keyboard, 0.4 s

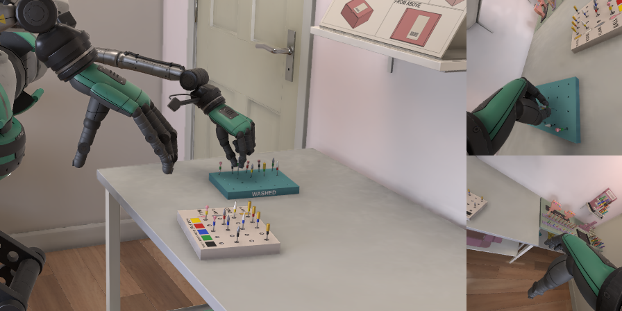R -134 320 996, 0 100 0, 100 0 7, 96, tips 15 -12 123, 21 106 124, 4 106 125, -13 107 122, -28 104 102. L 34 555 1744, 19 98 8, -78 10 61, 0, tips 15 -38 124, 16 -56 125, 7 -43 73, -10 -41 65, -21 -39 58. Camera 614, 1 30 96, 100 -4 0

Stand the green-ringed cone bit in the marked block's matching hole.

L> d3 r37 s66 q2
